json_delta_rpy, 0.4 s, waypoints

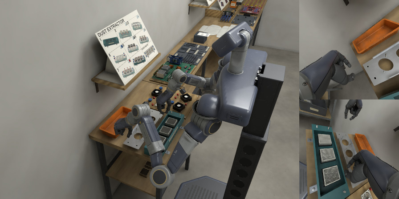R 384 -61 95, -11 0 -99, 69 72 -7, 0, tips 16 35 122, 17 57 123, 7 43 71, -10 40 63, -21 39 57. L 487 227 121, -1 0 -100, -100 0 1, 12, tips 15 -26 124, 16 -62 124, 6 -43 74, -10 -40 66, -21 -39 59. Base. Camera -69 1030 1064, 36 -72 -59, -90 -45 -1

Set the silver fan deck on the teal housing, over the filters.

{"right": {"position": {"x": 24.9, "y": 1.1, "z": -3.6}, "rotation": {"roll": -3.4, "pitch": -5.1, "yaw": -24.0}, "grip": 0.15, "thumb": {"thumb_x": -1.4, "thumb_y": -8.8, "thumb_z": 2.9}, "index": {"index_x": -1.6, "index_y": 10.4, "index_z": 2.9}, "middle": {"middle_x": 0.0, "middle_y": -0.1, "middle_z": 3.2}, "ring": {"ring_x": 0.0, "ring_y": -0.1, "ring_z": 3.2}, "little": {"little_x": -0.1, "little_y": -0.1, "little_z": 3.1}}, "left": {"position": {"x": 32.4, "y": -111.3, "z": -48.0}, "rotation": {"roll": -0.1, "pitch": -0.2, "yaw": 0.0}, "grip": 0.14, "thumb": {"thumb_x": -0.9, "thumb_y": -0.6, "thumb_z": 0.2}, "index": {"index_x": -1.0, "index_y": -5.1, "index_z": 0.5}, "middle": {"middle_x": 0.0, "middle_y": 0.0, "middle_z": 0.9}, "ring": {"ring_x": -0.3, "ring_y": 0.0, "ring_z": 1.1}, "little": {"little_x": 0.0, "little_y": 0.0, "little_z": 1.2}}, "base": {"forward": -0.1, "left": 0.0, "turn_left": 0.0}}
